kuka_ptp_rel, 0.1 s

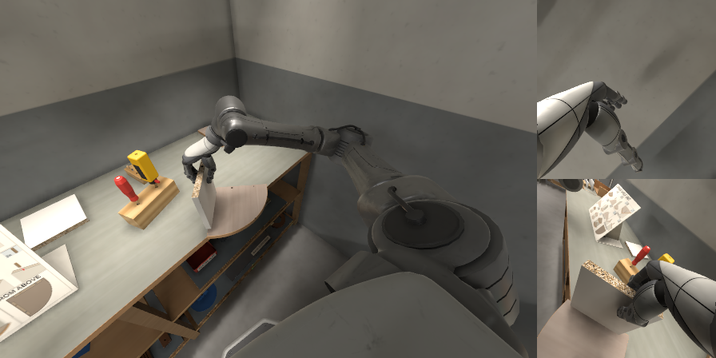R joints 53 52 -44 122 76 -68 9, 581 -91 168, -3 6 -100, 44 90 4, 13, tips 16 35 134, 25 64 136, 6 64 136, -11 64 131. L joints 41 42 16 123 15 -86 9, 643 497 471, 69 32 -65, -68 -2 -73, 104, tips 9 10 133, 25 -112 135, 7 -113 135, -11 -113 131. Torso joints 711. Base. Head -33 45. Camera 124 -43 592, 59 -38 -71, -54 -84 0

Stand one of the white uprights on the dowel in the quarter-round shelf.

R: PTP_REL {A1 -0.01, A2 -0.03, A3 -0.01, A4 -0.15, A5 0.04, A6 0.03, A7 -0.14}
R: GRIP(0.0)
R: SET_thumb({thumb_x 0.0, thumb_y -0.9, thumb_z 0.0})
L: PTP_REL {A1 0.03, A2 -0.01, A3 -0.05, A4 -0.07, A5 -0.03, A6 0.03, A7 0.00}
